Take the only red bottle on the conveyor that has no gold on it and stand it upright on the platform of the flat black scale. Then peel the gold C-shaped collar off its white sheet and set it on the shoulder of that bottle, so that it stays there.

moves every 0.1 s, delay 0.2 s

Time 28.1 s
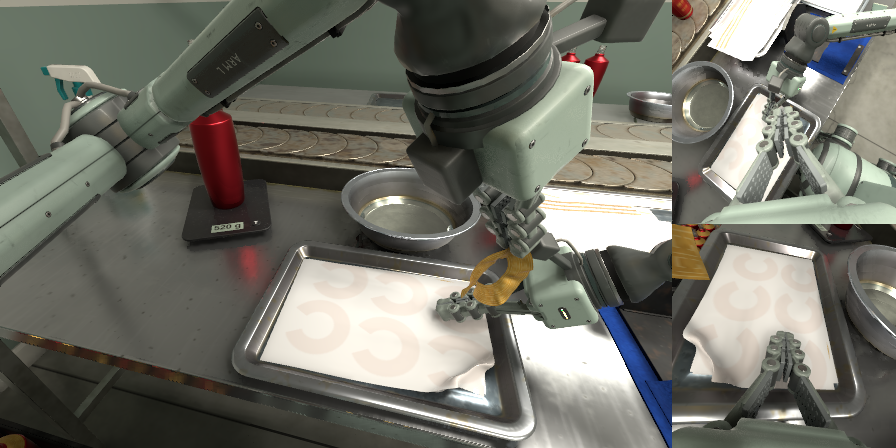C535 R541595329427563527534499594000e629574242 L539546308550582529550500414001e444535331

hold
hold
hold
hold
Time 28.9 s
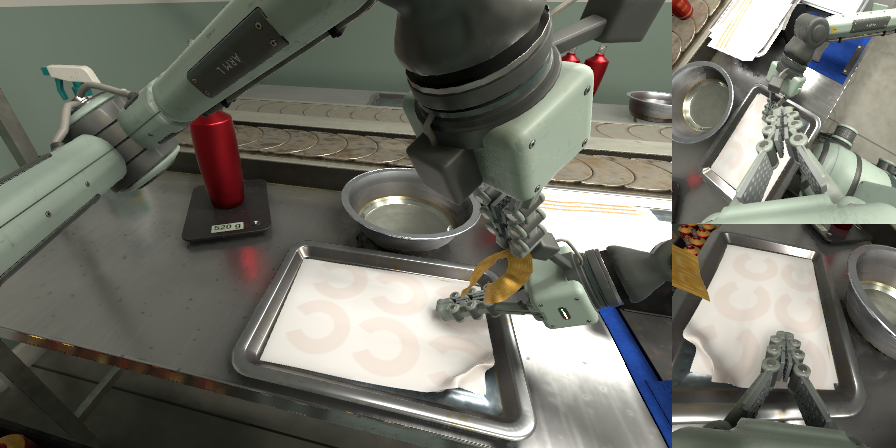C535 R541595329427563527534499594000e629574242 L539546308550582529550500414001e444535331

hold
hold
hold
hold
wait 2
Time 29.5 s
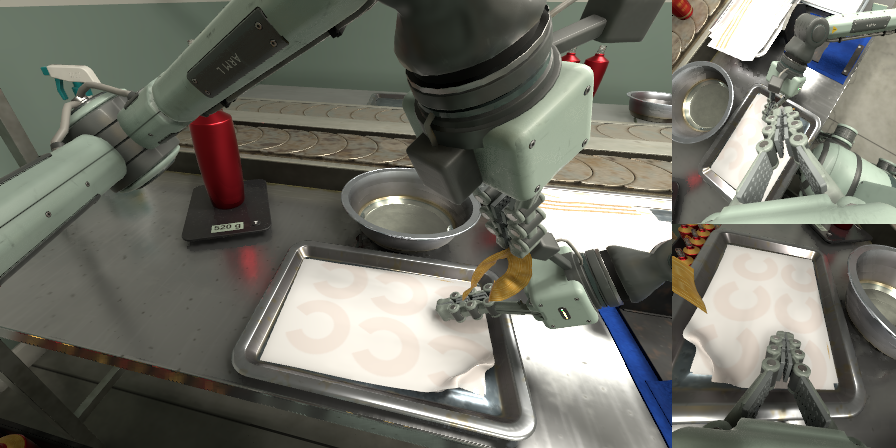C535 R541595329427563527534499594000e629574242 L539546308550582529550500414001e444535331

hold
hold
hold
hold
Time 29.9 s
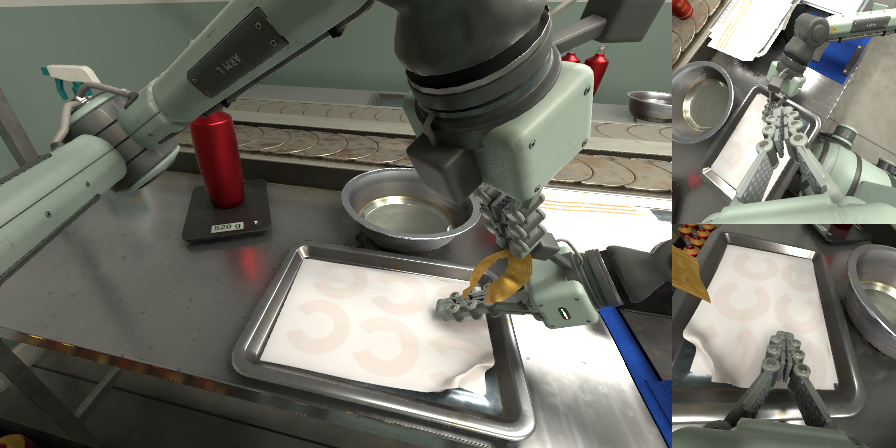C535 R541595329427563527534499594000e629574242 L539546308550582529550500414001e444535331

hold
hold
hold
hold
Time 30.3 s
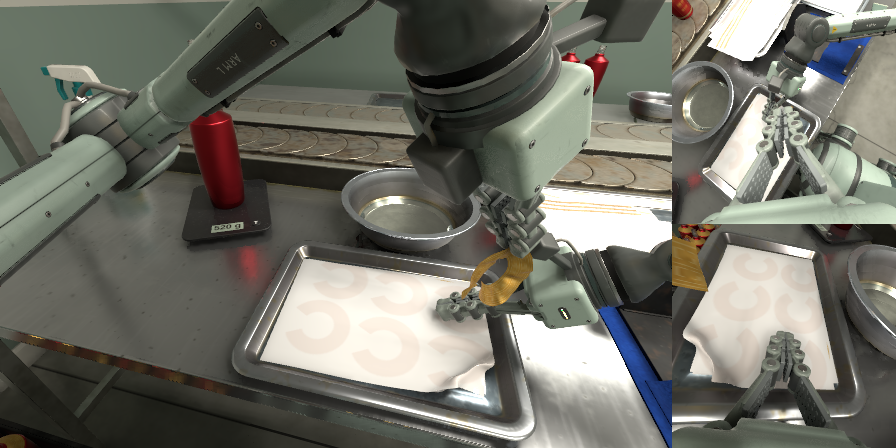C535 R541595329427563527534499594000e629574242 L539546308550582529550500414001e444535331

hold
R502504499 L493497510500496500500
R505495498e500499502 L485493519501492500500e482491499
R506484497e505490501 L476489528501489500500e467479496
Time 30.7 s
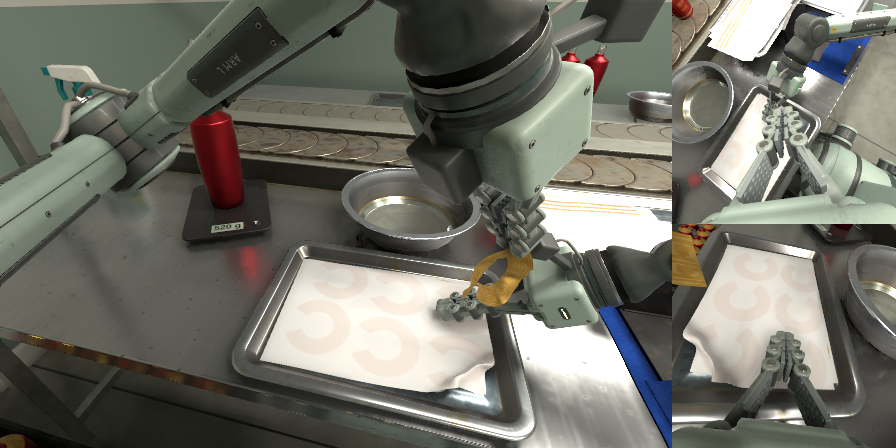C535 R541595329427563527534499594000e629574242 L539546308550582529551500414001e444535331

R507475497 L469485533502486500500e461480495
R509473497 L465483537502485499500e464486492
R512475496 L465484538502484499500e467492492
R515474494 L465484538502484500500e465484489
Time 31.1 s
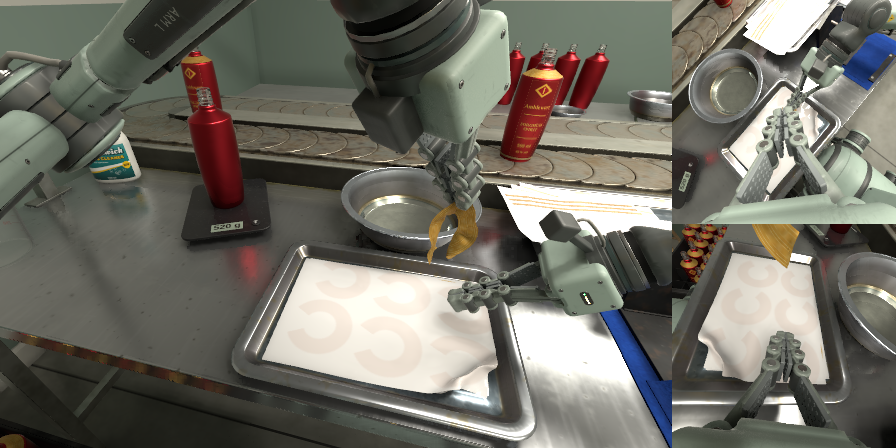C535 R544586327428564526534500594000e632569241 L525539323543580541568501426001e428527328

R517473493 L465483538502484500500e467483488
R514480494 L465483538502484499500e473491489
R510487497 L466484539503484499500e478494490
R506493499 L465484539503484499500e481494490
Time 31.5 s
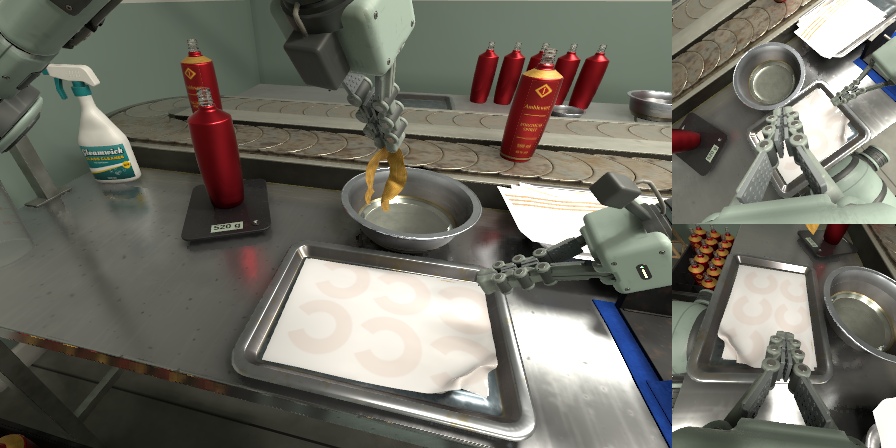C535 R550576325428564526534500594000e634564239 L511533337534579551582502442001e417523324

R502498499 L465483537502484500500e479485487
L465484538502484500500e483485488
L465483538503484499500e487492491
L464484538503484499500
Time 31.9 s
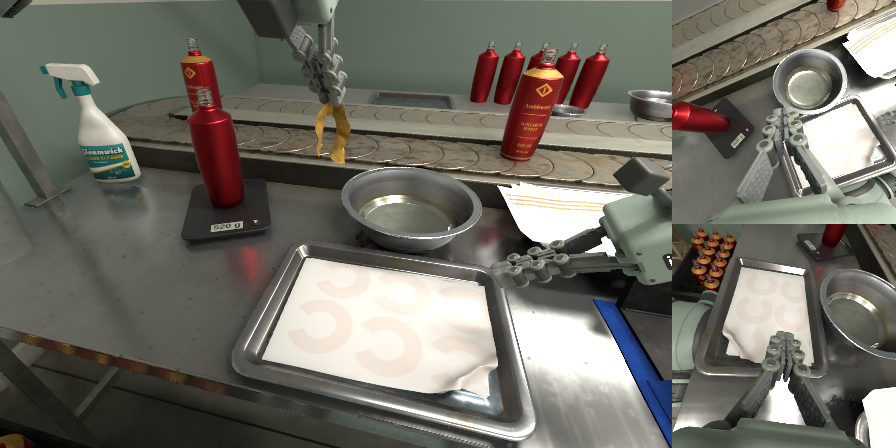C535 R552573324428564526534500594000e636562238 L495525354522577560593502463001e408519318

L464483537502484499500
L465483537502483499500
L465483538503483500500
L466484538503484500500
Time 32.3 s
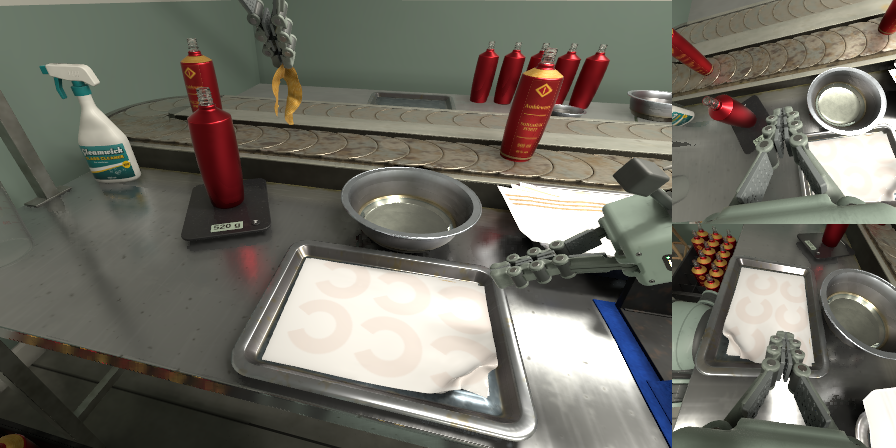C535 R552574324428564526534500594000e635562238 L479518370508575566599501487001e403516315

L466484538503485500500
L467486536503485500500
L469489534502486500500
L473496532502489500500
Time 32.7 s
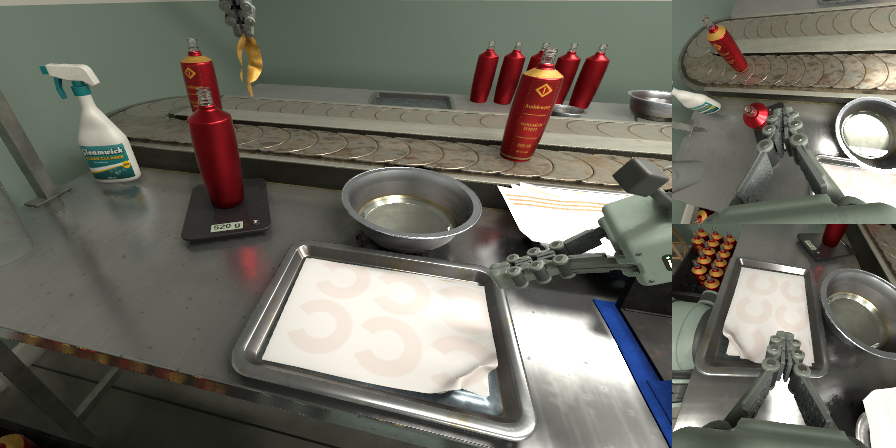C535 R552574324428564526534500594000e635562238 L463510386492573568599501511001e404513315

L477503530502492500500
L478507529502493500500
L479508528502494501500
L483507524502495501500
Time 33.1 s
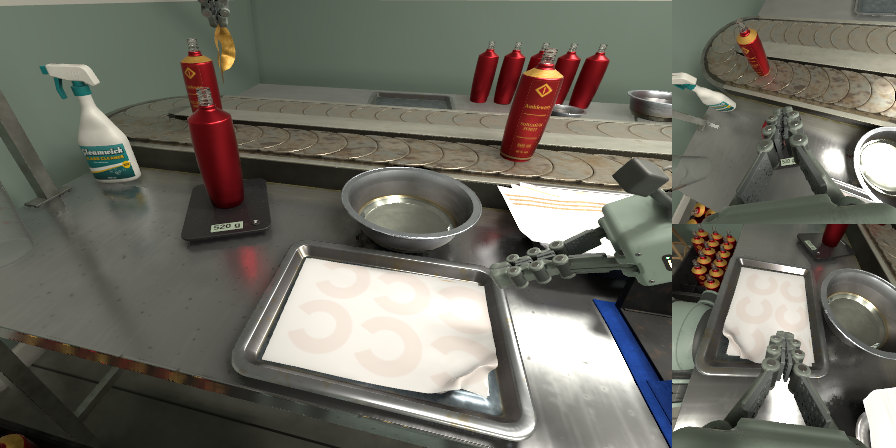C535 R552574324428564526534500594000e635562238 L449510401481572567596500528001e406513316

L487506518501496500500
L494503510501498500500
hold
hold
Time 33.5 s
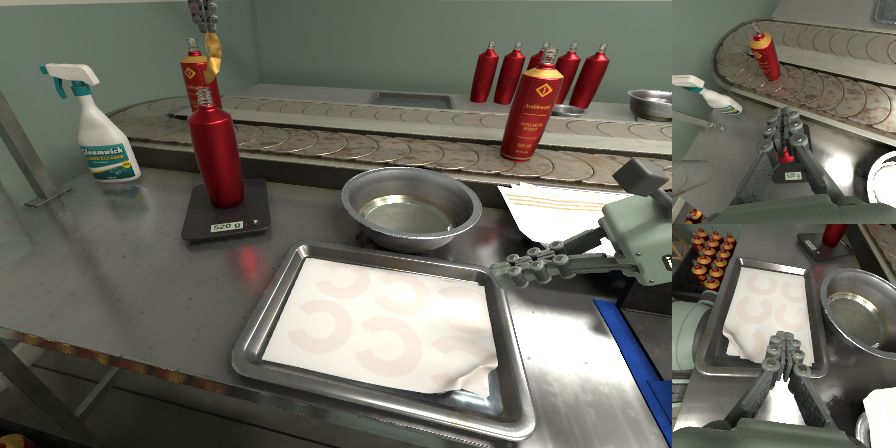C535 R552574324428564526534500594000e635562238 L443512409476571566594500534001e407514317

L500500500
hold
hold
L500499499
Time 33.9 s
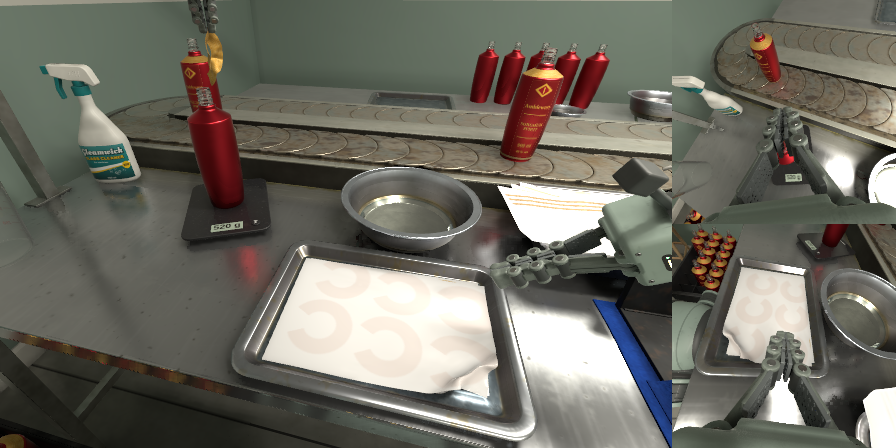C535 R552574324428564526534500594000e635562238 L443512409476571567594500534001e407514317

hold
hold
hold
hold
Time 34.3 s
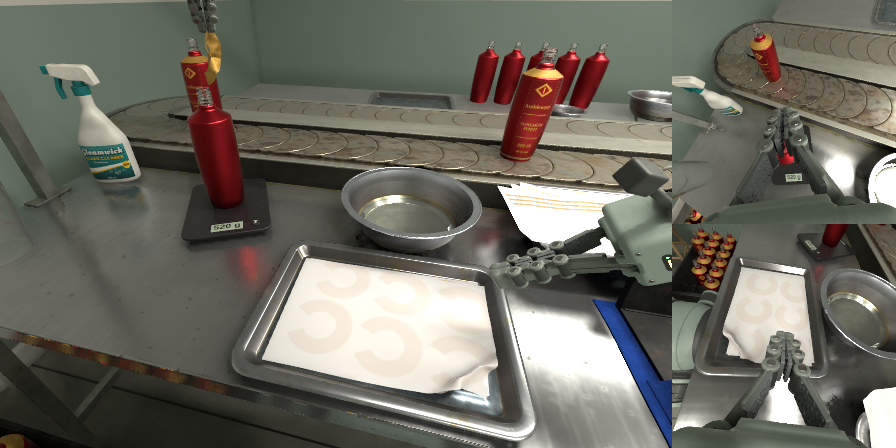C535 R552574324428564526534500594000e635562238 L443512409476570567594500533001e407514317

hold
hold
hold
hold
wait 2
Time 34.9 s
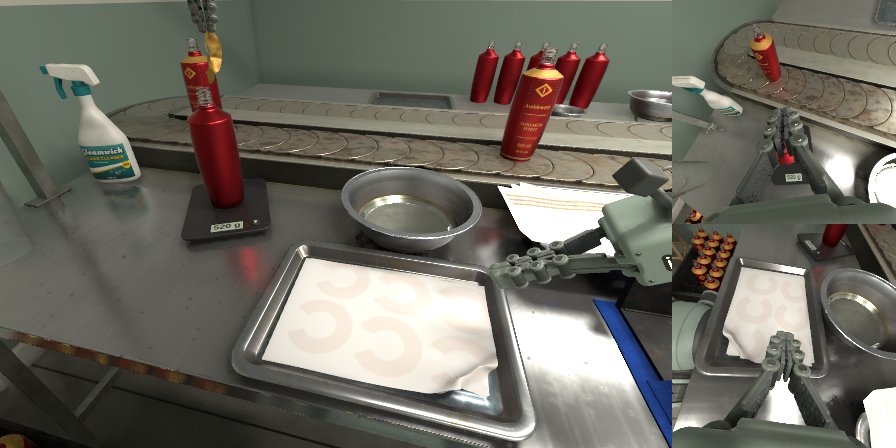C535 R552574324428564526534500594000e635562238 L443512409476570567594500533001e407514317

hold
hold
hold
hold
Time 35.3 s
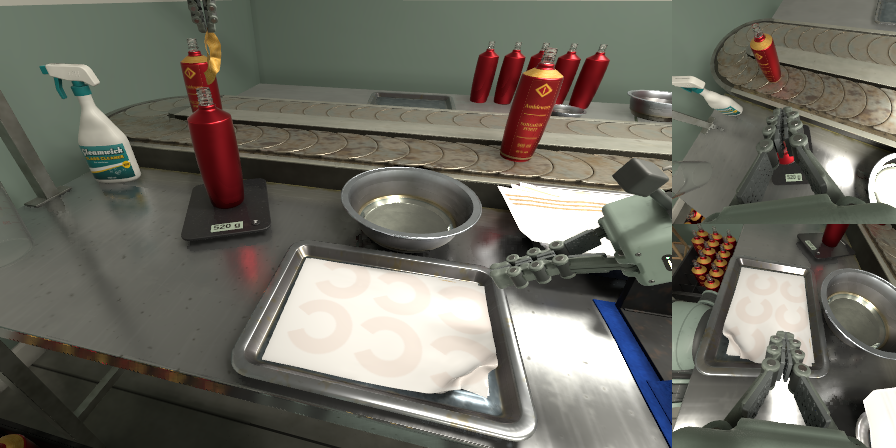C535 R552574324428564526534500594000e635562238 L443512409476570567594500533001e407514317

L497512501505499494500
L494523501509498489500
L492525501509499488500
L495520501508500490500e476516486
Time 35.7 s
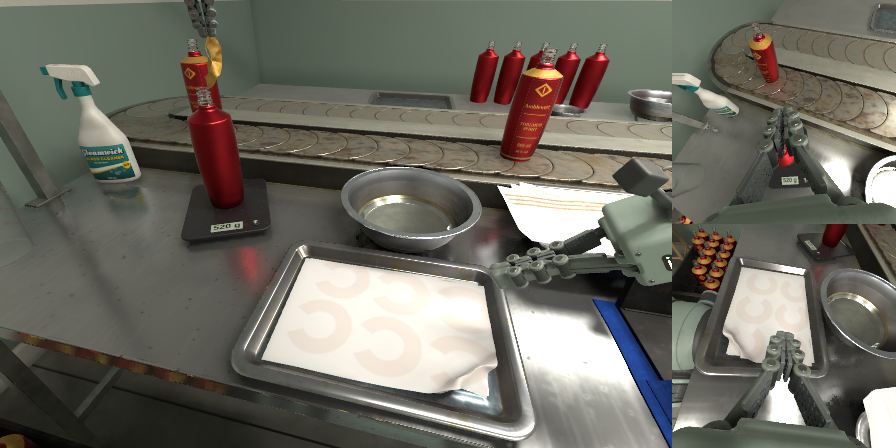C535 R552574324428564526534500594000e635562238 L442517409481567571593490535001e401519314

L496517501506502490500
L496516500503506490500
L497511499500511491500
L499505499497515493500
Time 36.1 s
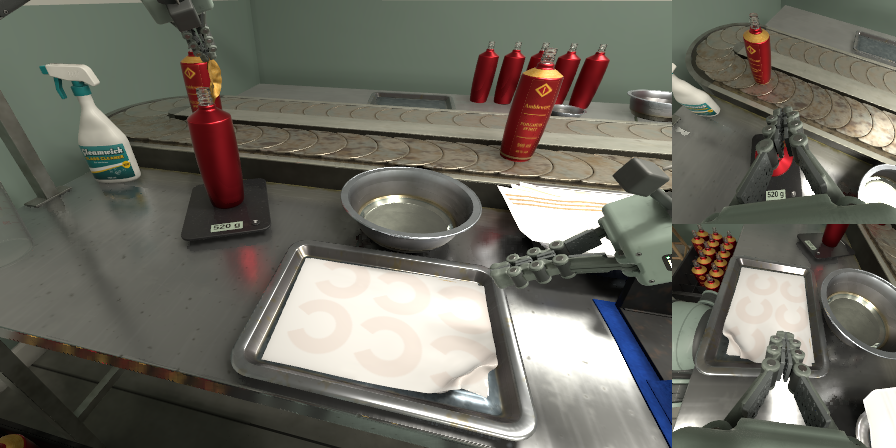C535 R552574324428564526534500594000e635562238 L440524410491562578592475531001e393524309

L499501499495516494500
L499500498494517495500
L500500498494517496500
L500499499494517496500
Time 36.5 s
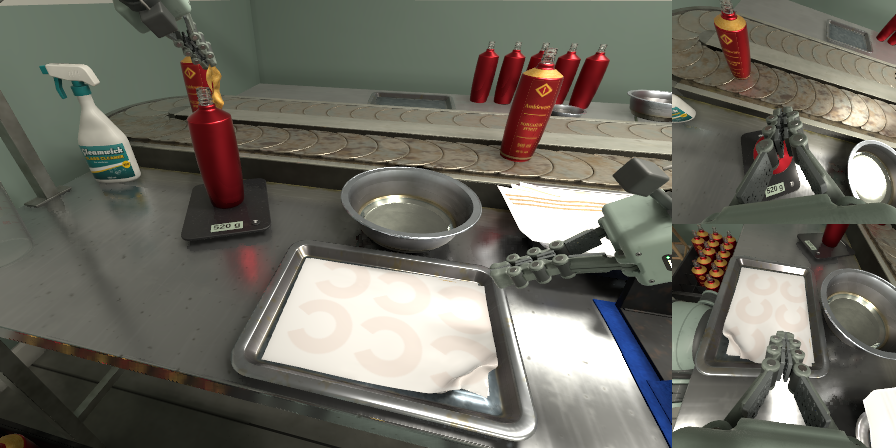C535 R552574324428564526534500594000e635562238 L439526409515566574593466512001e387528304

L501499499494517497500
L500498499494517498500
L501498499494517498500
L502498499494517499500
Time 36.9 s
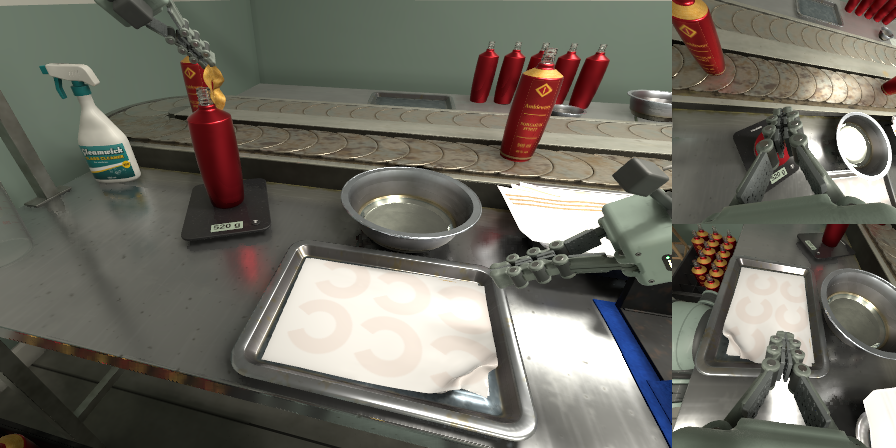C535 R552574324428564526534500594000e635562238 L439526408536571561592461491001e388528305

L502498499494517500500
L502498499495517501500
L502498499495517502500
L502498499496517504500
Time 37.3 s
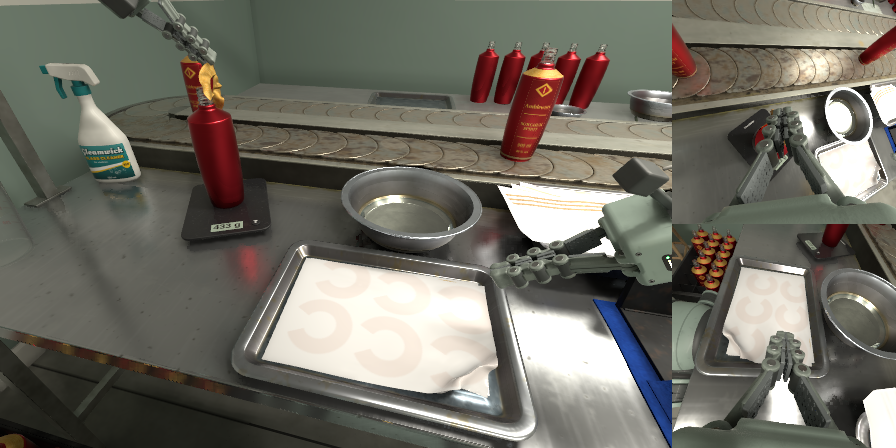C535 R552574324428564526534500594000e635562238 L440525408551575542586458471001e394525310

L503498498497517505500
L503499498499516506500
L504499498501515508500
L504499497504514510500
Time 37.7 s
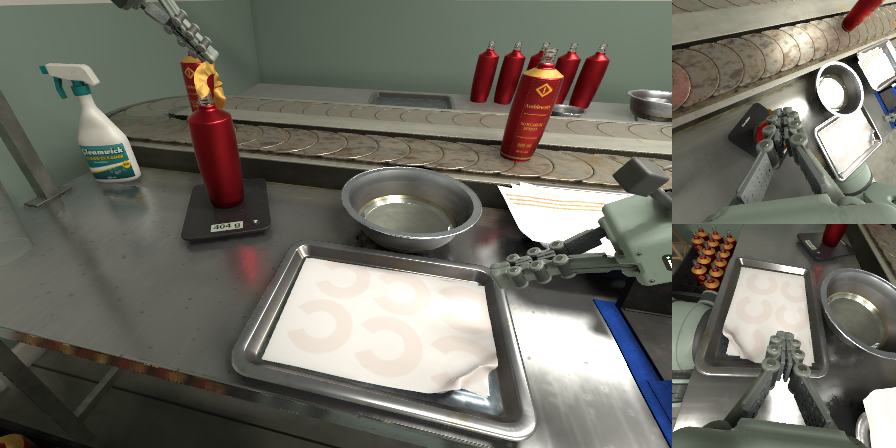C535 R552574324428564526534500594000e635562238 L441524407556580524578460452001e406518317

L504499497507513512500
L502501498509511512500
L503501498510510511500
L503501498510508510500
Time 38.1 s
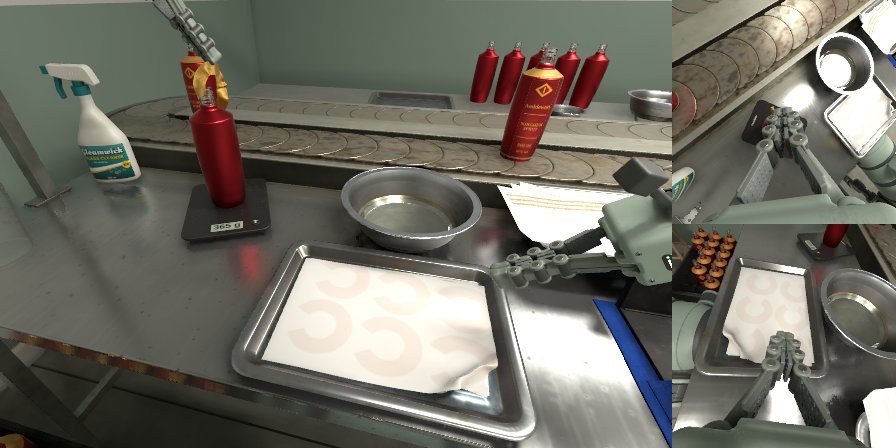C535 R552574324428564526534500594000e635562238 L443524406547586519571476434001e414512320

L502500498507505506500
hold
hold
hold
